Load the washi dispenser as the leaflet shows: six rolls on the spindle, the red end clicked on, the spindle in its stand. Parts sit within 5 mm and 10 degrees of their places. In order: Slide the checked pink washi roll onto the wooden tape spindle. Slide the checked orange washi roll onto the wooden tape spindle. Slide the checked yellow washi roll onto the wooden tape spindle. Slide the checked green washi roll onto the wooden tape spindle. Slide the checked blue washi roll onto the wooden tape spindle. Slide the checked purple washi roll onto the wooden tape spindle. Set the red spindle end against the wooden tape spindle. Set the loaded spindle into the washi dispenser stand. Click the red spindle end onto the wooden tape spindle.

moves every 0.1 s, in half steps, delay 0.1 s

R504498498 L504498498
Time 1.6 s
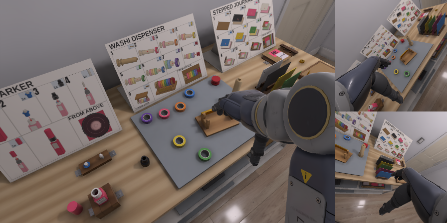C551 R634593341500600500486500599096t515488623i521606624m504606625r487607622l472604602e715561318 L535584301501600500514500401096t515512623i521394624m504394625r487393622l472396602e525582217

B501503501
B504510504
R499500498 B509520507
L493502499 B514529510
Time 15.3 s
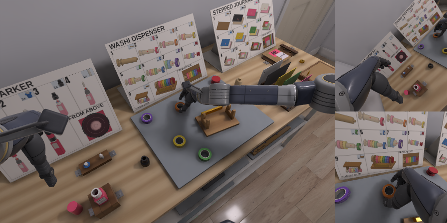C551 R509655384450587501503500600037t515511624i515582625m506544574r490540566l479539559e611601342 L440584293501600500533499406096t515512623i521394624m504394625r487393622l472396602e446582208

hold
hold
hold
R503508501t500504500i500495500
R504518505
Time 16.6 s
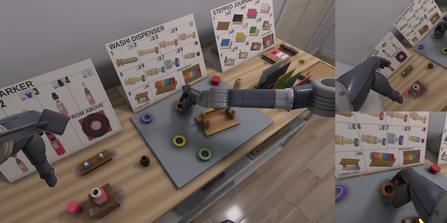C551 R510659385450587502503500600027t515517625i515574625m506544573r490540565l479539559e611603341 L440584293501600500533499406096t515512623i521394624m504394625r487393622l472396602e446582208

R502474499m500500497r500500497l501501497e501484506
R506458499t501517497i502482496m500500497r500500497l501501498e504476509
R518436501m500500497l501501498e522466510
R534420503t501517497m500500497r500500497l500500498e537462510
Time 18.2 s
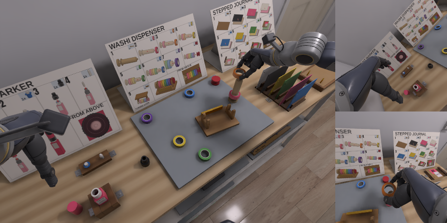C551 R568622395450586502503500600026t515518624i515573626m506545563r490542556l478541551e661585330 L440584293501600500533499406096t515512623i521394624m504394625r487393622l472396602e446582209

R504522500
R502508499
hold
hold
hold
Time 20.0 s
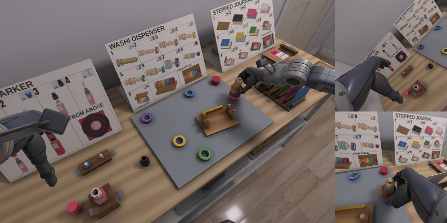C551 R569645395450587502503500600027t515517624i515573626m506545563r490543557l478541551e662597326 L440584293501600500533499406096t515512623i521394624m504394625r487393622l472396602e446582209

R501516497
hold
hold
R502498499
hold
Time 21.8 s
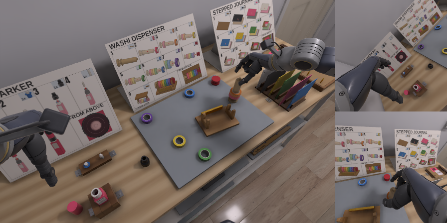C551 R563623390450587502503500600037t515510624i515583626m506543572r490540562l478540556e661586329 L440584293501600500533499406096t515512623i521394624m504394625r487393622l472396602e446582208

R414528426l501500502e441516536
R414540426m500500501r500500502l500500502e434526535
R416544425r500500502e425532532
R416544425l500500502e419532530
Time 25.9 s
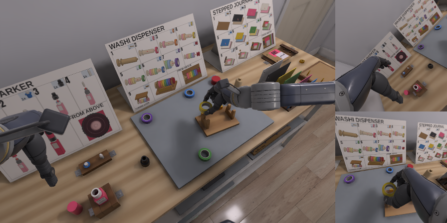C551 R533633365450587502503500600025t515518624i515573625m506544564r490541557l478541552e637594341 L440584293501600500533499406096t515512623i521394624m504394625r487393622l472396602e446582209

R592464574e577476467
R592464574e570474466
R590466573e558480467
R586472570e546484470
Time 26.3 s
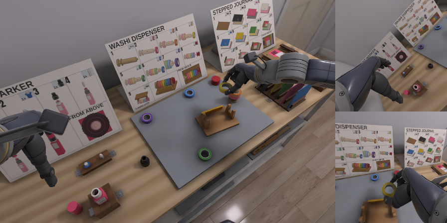C551 R553625381450587502503500600026t515518624i515573625m506545562r490542556l478542551e655588334 L440584293501600500533499406096t515512623i521394624m504394625r487393622l472396602e446582209

R576482561e537492474
R550506540e518502486
R522526515e506516493
R507522501
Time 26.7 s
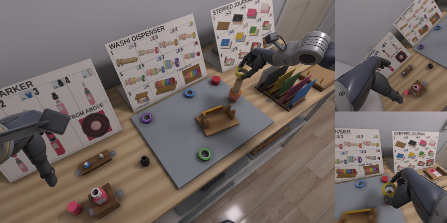C551 R569623394450586502503500600026t515518624i515573625m506545562r490542556l478542551e663586328 L440584293501600500533499406096t515512623i521394624m504394625r487393622l472396602e446582209

hold
hold
hold
hold
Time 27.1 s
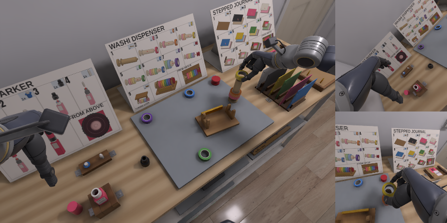C551 R569625395450587502503500600026t515518624i515573625m506545562r490542556l478542551e663588328 L440584293501600500533499406096t515512623i521394624m504394625r487393622l472396602e446582209

hold
hold
hold
R499500498
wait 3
R501510497
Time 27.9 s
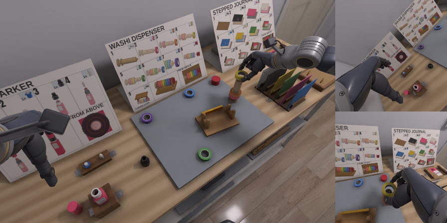C551 R569626395450587502503500600026t515518624i515573625m506545562r490542556l478542551e663588328 L440584293501600500533499406096t515512623i521394624m504394625r487393622l472396602e446582209

R498522496
R499530498
R502536499
R501550497e497522497
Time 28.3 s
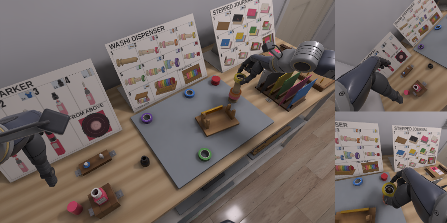C551 R569630395450587502503500600026t515518624i515573625m506545562r490542556l478542551e662591328 L440584293501600500533499406096t515512623i521394624m504394625r487393622l472396602e446582209

R501560497
R501552497
R501538497
R502518499
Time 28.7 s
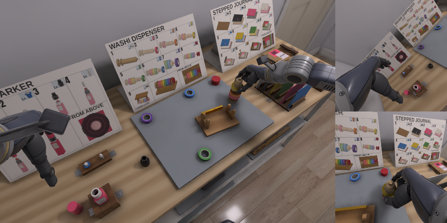C551 R568642395450587502503500600026t515518624i515574625m506545562r490542556l478542551e662597327 L440584293501600500533499406096t515512623i521394624m504394625r487393622l472396602e446582209

R502504499
hold
Rt500518497r499501499
hold
hold
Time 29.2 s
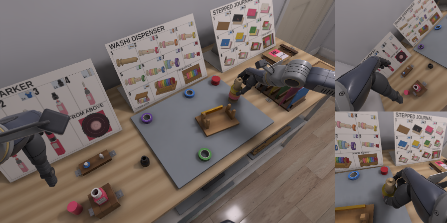C551 R569644395450587502503500600027t515518624i515574625m506545562r490542556l478542551e661599326 L440584293501600500533499406096t515512623i521394624m504394625r487393622l472396602e446582209

R501500497t500509499i501491499
Rt501500500i500501500r501500500
Rt501499500i500501500
R502494499t501498500i500502500
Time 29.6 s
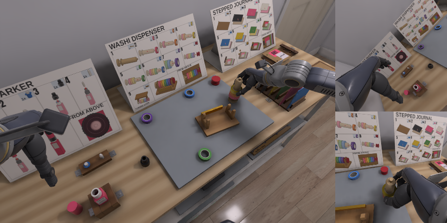C551 R568644395450587502503500600029t515516624i515575625m506545562r490543556l478542551e661599326 L440584293501600500533499406096t515512623i521394624m504394625r487393622l472396602e446582209

R502478499t500497500i500503500
R501458497t500494500i500507500m500499503r499499502l500499501e503472507
R500434496t500496500m500499507r500496504l501498505e504460509
R499418492m500498507r500498506l500499503e502454510
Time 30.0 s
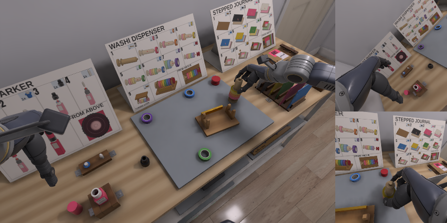C551 R569638395450587502503500600035t515512624i515580625m506544564r490542557l478542552e662596327 L440584293501600500533499406096t515512623i521394624m504394625r487393622l472396602e446582209

R486422471m500500506r500499504l501498505e498454512
R471438447m500500505r500500502l500500503
R458476427r500500502
R448512414m500500503r500500502l500500502
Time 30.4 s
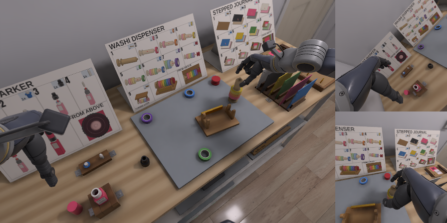C551 R564623386450587502503499600037t515511624i515583625m506543572r490540562l478540557e662587329 L440584293501600500533499406096t515512623i521394624m504394625r487393622l472396602e446582209

R445534408r500500502e472524516
R448542409r500500502e467524519
R448544409r500500502l500499501
R447544407
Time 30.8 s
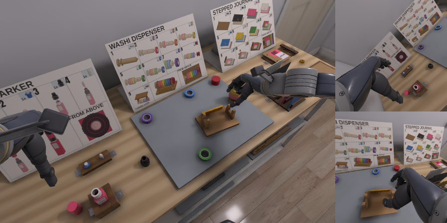C551 R552631367450587502503500600037t515511624i515583625m506543574r490540565l478540559e657591332 L440584293501600500533499406096t515512623i521394624m504394625r487393622l472396602e446582209

R448542409e436540523
R448542409e427538523
R448544409e421542519
R448544409l501500500e412544514
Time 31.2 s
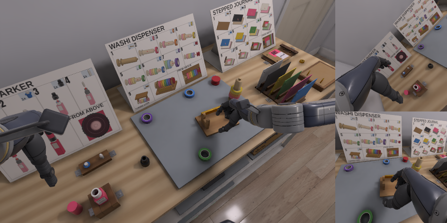C551 R540640346450586502503500600037t515511624i515583625m506543574r490540566l478539559e643601337 L440584293501600500533499406096t515512623i521394624m504394625r487393622l472396602e446582209

R450544413e409544506
R455544421e417542499
R472542449e449532492
R490540476e481520491
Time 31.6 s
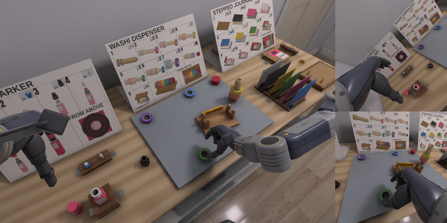C551 R530650328450587502503500600037t515511624i515583625m506543574r490540566l479539559e624610338 L440584293501600500533499406096t515512623i521394624m504394625r487393622l472396602e446582209

R501524493
hold
hold
hold
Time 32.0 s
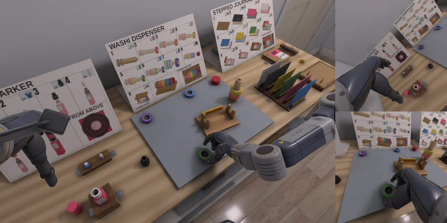C551 R529655327450587502503500600037t515511624i515583625m506543574r490540566l479539559e622613337 L440584293501600500533499406096t515512623i521394624m504394625r487393622l472396602e446582209

hold
R501510502t500505500i500495500
R502520504
R503522503i500495500
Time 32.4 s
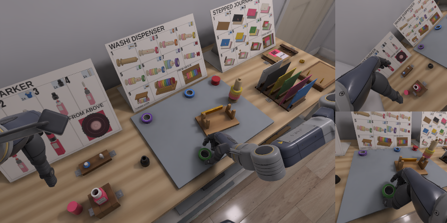C551 R529656327450587502503500600034t515513624i515580625m506543574r490540566l479539559e622613336 L440584293501600500533499406096t515512623i521394624m504394625r487393622l472396602e446582209

R503518501t500504500i500495500
Ri500495500
Rt500504500i500495500
Rt500502500i500497500
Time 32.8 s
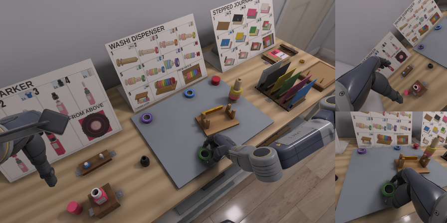C551 R529659328450586502503500600028t515516624i515575626m506543574r490540566l479539559e623615335 L440584293501600500533499406096t515512623i521394624m504394625r487393622l472396602e446582209

Rt500509499i501491499m500500498r500501499l500500499
R502498499t501516497i502485497m500500497r500500497l500500497
R502492499t501518497i502484496m500500497
R502474499t501519497i502482496m500500497r500500497l501500497e497488508
R505456502m500500497r500500497l501501498e497480512
R513434514m500500497l501501498e508470514
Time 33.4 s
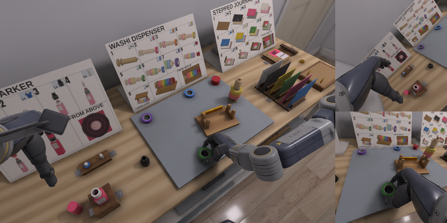C551 R529657328450587502503500600025t515518624i516573625m506543571r491540562l479539556e622614336 L440584293501600500533499406096t515512623i521394624m504394625r487393622l472396602e446582209

R522422532m500500497r499500497l500500498e528462514
R538430558t500513498i501488498m500500497l500500498e560458507
R552446580t500508499i500492499m500500497r500501497l500500498e586458498
R558456590m500500497r500501498l500501498e595460488
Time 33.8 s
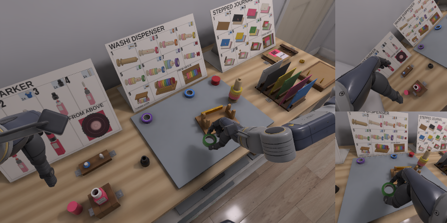C551 R533642336450587502503500600025t515518624i516573625m506543567r490540559l479540554e629606339 L440584293501600500533499406096t515512623i521394624m504394625r487393622l472396602e446582209

R562462593m500501498e589462479
R562464593r499501499l500501499e580464474
R560464594m500501499r500502499e567466474
R560464594e559464475
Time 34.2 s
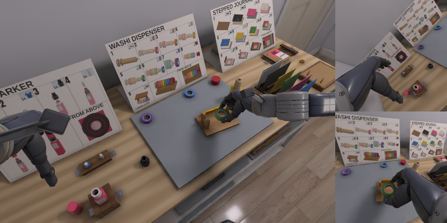C551 R546633356450587502503500600027t515517625i515574626m506544564r490541557l479541552e649597335 L440584293501600500533499406096t515512623i521394624m504394625r487393622l472396602e446582209

R560464594
R560464594
R560466594
R557472589e518478490
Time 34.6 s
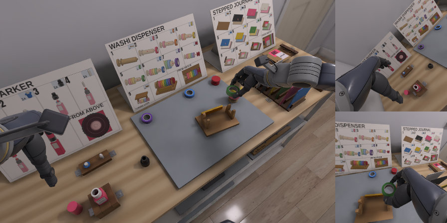C551 R558626378450587501503500600027t515517625i515574626m506545563r490543557l478541551e659591330 L440584293501600500533499406096t515512623i521394624m504394625r487393622l472396602e446582209

R550482576e509482496
R533506547
R514526518
R503520503t499508499
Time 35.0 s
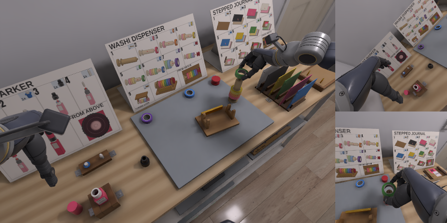C551 R569623394450587501503500600027t515517625i515574626m506545563r490543557l478541551e662588328 L440584293501600500533499406096t515512623i521394624m504394625r487393622l472396602e446582209

R502506499
hold
R501500497t500509499
hold
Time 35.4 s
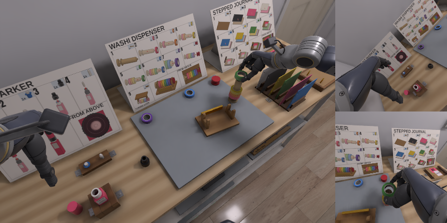C551 R569626395450587502503500600027t514517625i515574626m506545563r490543557l478541551e662590328 L440584293501600500533499406096t515512623i521394624m504394625r487393622l472396602e446582209

hold
hold
R501508497
R501520497
R501524497
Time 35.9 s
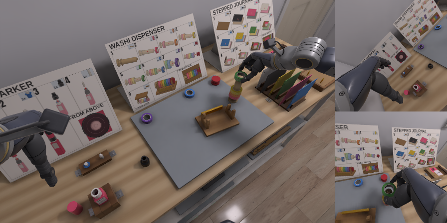C551 R569627395450587502503500600027t514517625i515574626m506545563r490543557l478541551e662590328 L440584293501600500533499406096t515512623i521394624m504394625r487393622l472396602e446582209

R501526497
R502538499e498516496
R502548499e498522494
R501542497e496522495
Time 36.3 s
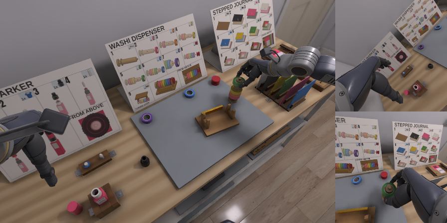C551 R569635395450587502503500600027t514517625i515574626m506545563r490543557l478541551e662594327 L440584293501600500533499406096t515512623i521394624m504394625r487393622l472396602e446582209

R503530497
R503516497
hold
hold
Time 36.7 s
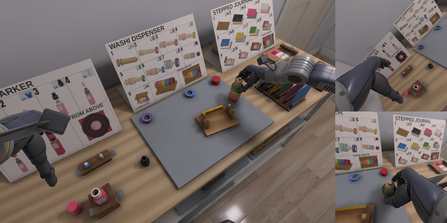C551 R569641395450587502503500600027t514517625i515574626m506545563r490543557l478541551e662598326 L440584293501600500533499406096t515512623i521394624m504394625r487393622l472396602e446582209

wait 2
Rt501505499i501496499
R502500499t500501500i500499500
Rt500498500i500501500
R502494499t500497500i500503500
